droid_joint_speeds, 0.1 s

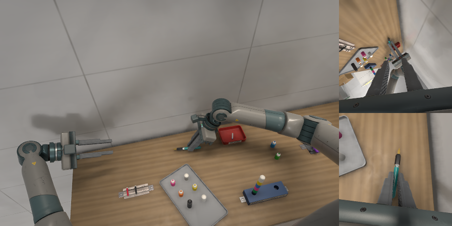R joints 47 29 -59 99 -121 76 -12, 618 -61 21, 16 39 -91, 93 -37 0, 11. L joints 46 32 -16 58 -75 103 -114, 672 267 173, -8 -93 -36, 84 -26 47, 32. Torso joints 732. Base. Camera 108 246 928, 61 -26 -75, -43 -90 -4

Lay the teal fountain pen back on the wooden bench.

[0.00, 0.00, -0.01, 0.00, 0.00, 0.01, 0.01, 0.72, 0.00, 0.00, 0.00, 0.00, 0.00, 0.00, 0.00, 0.75, 0.000, 0.000, 0.000, 0.00]
